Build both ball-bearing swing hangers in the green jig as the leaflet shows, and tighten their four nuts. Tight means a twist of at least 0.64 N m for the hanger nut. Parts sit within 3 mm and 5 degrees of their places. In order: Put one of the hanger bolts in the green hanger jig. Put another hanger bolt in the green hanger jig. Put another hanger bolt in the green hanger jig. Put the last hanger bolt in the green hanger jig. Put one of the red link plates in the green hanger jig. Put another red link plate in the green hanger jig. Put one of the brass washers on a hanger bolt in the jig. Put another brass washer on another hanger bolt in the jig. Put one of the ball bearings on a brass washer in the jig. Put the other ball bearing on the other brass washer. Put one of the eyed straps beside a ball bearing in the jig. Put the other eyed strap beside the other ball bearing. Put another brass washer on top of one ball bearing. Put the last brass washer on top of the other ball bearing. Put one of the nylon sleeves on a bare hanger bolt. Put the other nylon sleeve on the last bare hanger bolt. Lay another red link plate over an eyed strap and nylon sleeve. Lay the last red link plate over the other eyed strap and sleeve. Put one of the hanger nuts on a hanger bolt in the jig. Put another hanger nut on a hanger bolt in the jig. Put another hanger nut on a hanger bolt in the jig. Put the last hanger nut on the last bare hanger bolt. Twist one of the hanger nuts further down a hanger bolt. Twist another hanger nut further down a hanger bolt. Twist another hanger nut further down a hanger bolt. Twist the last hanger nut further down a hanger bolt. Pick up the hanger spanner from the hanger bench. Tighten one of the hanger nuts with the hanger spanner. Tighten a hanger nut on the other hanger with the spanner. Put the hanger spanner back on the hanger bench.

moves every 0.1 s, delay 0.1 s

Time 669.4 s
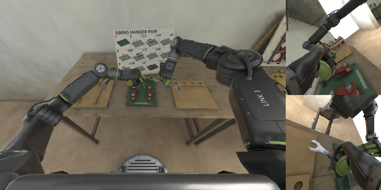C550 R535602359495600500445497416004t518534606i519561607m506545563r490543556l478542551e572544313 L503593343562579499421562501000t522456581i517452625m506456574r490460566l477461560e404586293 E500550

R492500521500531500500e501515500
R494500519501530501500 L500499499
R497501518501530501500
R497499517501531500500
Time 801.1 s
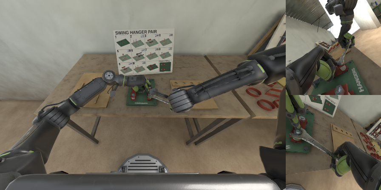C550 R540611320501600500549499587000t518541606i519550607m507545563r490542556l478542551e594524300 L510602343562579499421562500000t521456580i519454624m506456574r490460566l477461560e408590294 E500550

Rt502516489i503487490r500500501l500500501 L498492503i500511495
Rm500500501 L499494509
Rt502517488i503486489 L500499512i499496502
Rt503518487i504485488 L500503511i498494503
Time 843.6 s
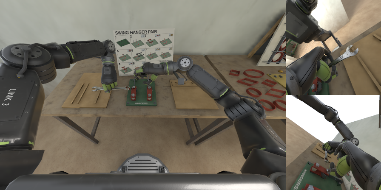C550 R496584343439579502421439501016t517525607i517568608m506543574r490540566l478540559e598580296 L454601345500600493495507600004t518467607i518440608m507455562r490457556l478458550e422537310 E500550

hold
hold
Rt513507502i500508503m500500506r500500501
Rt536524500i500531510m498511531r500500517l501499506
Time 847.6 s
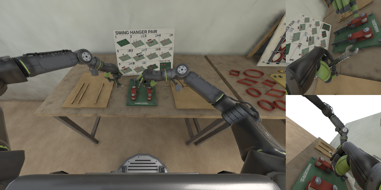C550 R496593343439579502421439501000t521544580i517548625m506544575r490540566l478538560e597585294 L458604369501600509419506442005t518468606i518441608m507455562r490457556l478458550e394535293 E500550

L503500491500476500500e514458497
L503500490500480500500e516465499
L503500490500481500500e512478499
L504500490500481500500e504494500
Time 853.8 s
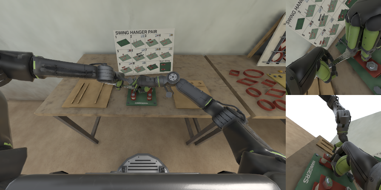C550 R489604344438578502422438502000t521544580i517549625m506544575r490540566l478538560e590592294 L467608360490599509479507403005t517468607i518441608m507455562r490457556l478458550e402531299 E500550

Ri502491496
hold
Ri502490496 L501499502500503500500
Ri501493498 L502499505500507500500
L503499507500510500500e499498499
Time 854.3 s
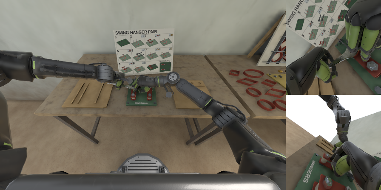C550 R489604344438578502422438502000t521544580i517550625m506544575r490540566l478538560e590592294 L467608360490599510475507403005t517468607i518441608m507455562r490457556l478458550e402531299 E500550

Ri501490497 L503498508500511500500e500497499
Ri501488495 L503498506501509500500e501498500
hold
Ri502489496
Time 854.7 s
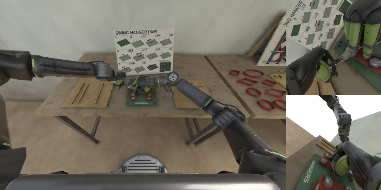C550 R489604344438578502422438502000t521544580i517548625m506544575r490540566l478538560e590592294 L468608363492599512462508408005t517468607i518441608m507455562r490457556l478458550e402531299 E500550

hold
hold
L503498505500506500500t502485491i504515490m500500501r500500501l500500501
L505499508499511500500t503478486i505521485
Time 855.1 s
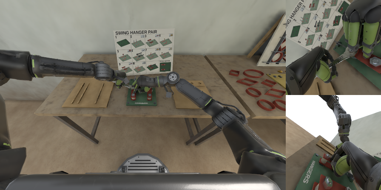C550 R489604344438578502422438502000t521544580i517548625m506544575r490540566l478538560e590592294 L468608364492599512459507409005t517468607i518441608m507455563r490457556l478458551e402531299 E500550

L504498506500508500500t503477485i505521484
Ri502489496 L503498503t503477486i505521485
Lr500500499
Lm500500499
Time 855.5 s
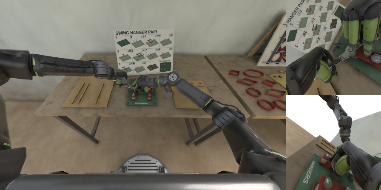C550 R489604344438578502422438502000t521544580i518547624m506544575r490540566l478538560e590592295 L469608365493599512453507412004t517467606i518442608m507455563r490457556l478458551e402531299 E500550

Ri501491496
L502498501500501500500
Ri502490496 L503498503500504500500
L504498505500506500500e500503501
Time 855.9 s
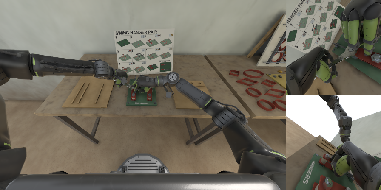C550 R489604344438578502422438502000t521544580i518546624m506544575r490540566l478538560e590592295 L469608366493599512449507414004t517467607i518442608m507455562r490457556l478458551e402531299 E500550

L504498504
Ri501492497
Ri500492497
hold
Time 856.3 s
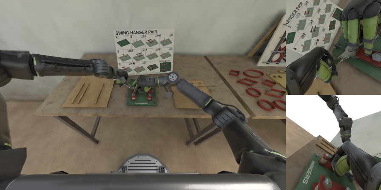C550 R489604344438578502422438502000t521544580i517547624m506544575r490540566l478538560e590592295 L470608366494599512448507415004t517467607i518442608m507455562r490457556l478458551e402532299 E500550

Ri500493497
hold
L503498501500501500500
Ri501492497 L504498503500504500500
L505498505500507500500
L505498504
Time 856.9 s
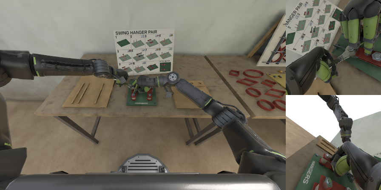C550 R489604344438578502422438502000t521544580i517547624m506544575r490540566l478538560e591592295 L470609367494599512443507418004t517468607i518442608m507455562r490457556l478458551e402532300 E500550

Ri501494497
hold
hold
Ri500495498
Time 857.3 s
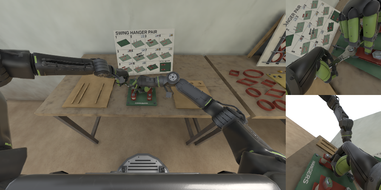C550 R489604344438578502422438502000t521544580i517547624m506544575r490540566l478538560e591592295 L470609367494599513442507419004t517467607i518442608m507455562r490457556l478458551e402532300 E500550

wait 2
L504498502500502500500
L505498504500505500500e502502502
Ri500496498 Le500504501
hold
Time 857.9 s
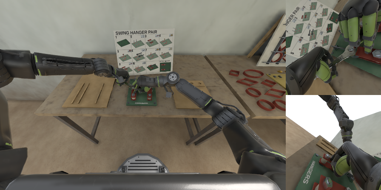C550 R489604344438578502422438502000t521544580i517547624m506544575r490540566l478538560e591592295 L471608368495599513439507421004t518468607i518442608m507455562r490457556l478458551e402532300 E500550

Ri500497499
Ri500498499
hold
Ri499498499
Ri499499499 L504498502500502500500
L505498504500505500500
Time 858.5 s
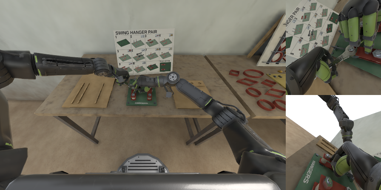C550 R489604344438578502422438502000t521544580i517548625m506544575r490540566l478538560e591592295 L471608368495599513438507422004t518468607i518442608m507455562r490457556l478458551e402532300 E500550

Ri499500499
L505498502500502499500
Ri499500500 L504498502
Ri499501500
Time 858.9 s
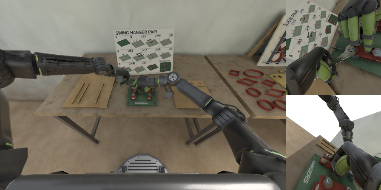C550 R489604344438578502422438502000t521544580i517549625m506544575r490540566l478538560e591592295 L471608369496599513435507424004t518468607i518442608m507455562r490457556l478458551e402533300 E500550

hold
Ri499499499 L504498502500502500500
Ri499500499 L506498503500504500500
L506498503500504500500
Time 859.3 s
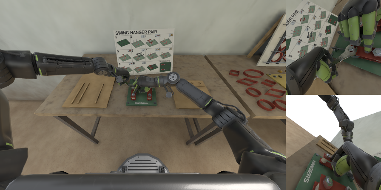C550 R489604344438578502422438502000t521544580i517550625m506544575r490540566l478538560e591592295 L472608369496599513433507426004t518468607i518442608m507455562r490457556l478458551e403533300 E500550

hold
Ri499501500
hold
hold
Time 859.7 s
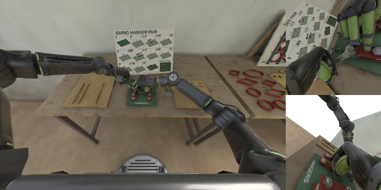C550 R489604344438578502422438502000t521544580i517550625m506544575r490540566l478538560e591592295 L472608369496599513432507427004t518468607i518442608m507455562r490457556l478458551e403533300 E500550

L505498503500502500500
L507498504500505500500
Ri498502500 L507497504500505500500
hold
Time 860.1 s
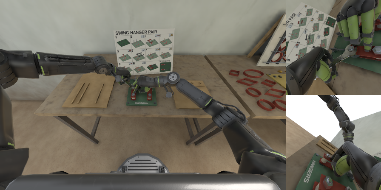C550 R489604344438578502422438502000t521544580i517550625m506544575r490540566l478538560e591592295 L473608370497599513428507430004t518468607i518442608m507455562r490457556l478458551e403534301 E500550

hold
hold
hold
hold
Ri498502500
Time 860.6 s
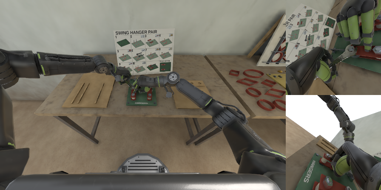C550 R489604344438578502422438502000t521544580i517550625m506544575r490540566l478538560e591592295 L473608370497599513428507431004t518468607i518442607m507455562r490457556l478458551e403534301 E500550

Lt502477485i505520486l500500499
hold
hold
hold
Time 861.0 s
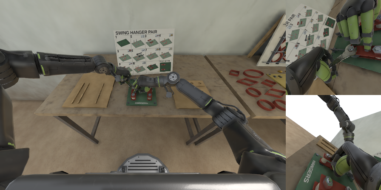C550 R489604344438578502422438502000t521544580i517550625m506544575r490540566l478538560e591592295 L473608370497599513428507431004t518468607i518442608m507455562r490457556l478458551e403534301 E500550

Ri498503500
L506498503500503500500
L508497504501506499500e504501503
L508497504
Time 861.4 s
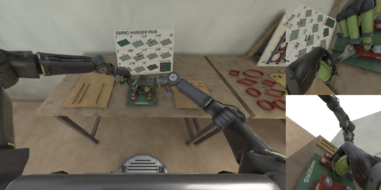C550 R489604344438578502422438502000t521544580i517550625m506544575r490540566l478538560e591592295 L473608370497599513427507433004t518468607i518442608m507455562r490457556l478458550e403534301 E500550

hold
hold
hold
L505498502500494500500e502498501
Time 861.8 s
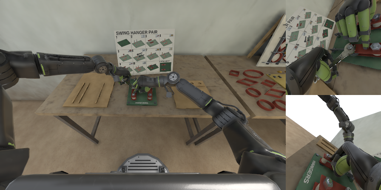C550 R490604345438579503421438502000t521544580i517550625m506544575r490540566l478538560e591592295 L473609370498599513425507434004t519469607i518443607m507455562r490457556l478458550e404534302 E500550

L502497499500488500500e499498499
L503497500500491500500
L504498501
hold
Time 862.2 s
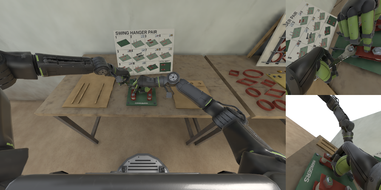C550 R489605344438578502422438502000t521544580i517551625m506544575r490540566l478538560e591592294 L472609369496599513433507426004t518468607i518443608m507455562r490457556l478458550e402534300 E500550

hold
L502498499500495500500
Ri499502500 L500498496500491500500
L500498497500493500500t504477485i505521485
